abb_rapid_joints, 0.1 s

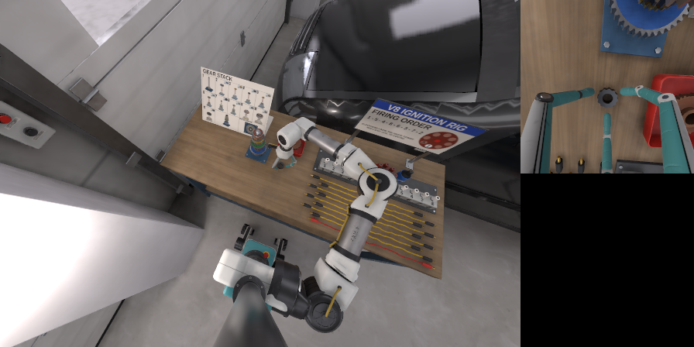R joints 115 13 -114 79 -71 74 -95, 585 51 25, 0 0 -100, 90 -43 0, 56, tips 0 -34 199, 30 17 199, -30 17 199. Torso joints 229. Camera 169 16 925, 33 13 -93, 35 -94 0
MoveAbsJ [114.7,13.3,-114.0,78.9,-70.6,74.0,-94.7], vmax, fine, tool0;
g_MoveTo 55.9;
Set_thumb [0.0,-34.3,199.3];
Set_index [30.1,17.3,199.1];
Set_middle [-29.5,16.9,198.9];
Set_torso [229.4];

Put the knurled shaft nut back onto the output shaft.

MoveAbsJ [113.8,13.3,-114.4,79.1,-71.4,73.0,-94.4], vmax, fine, tool0;
g_MoveTo 45.3;
Set_thumb [0.0,-26.3,199.3];
Set_index [23.1,13.3,199.1];
Set_middle [-23.5,12.9,198.9];
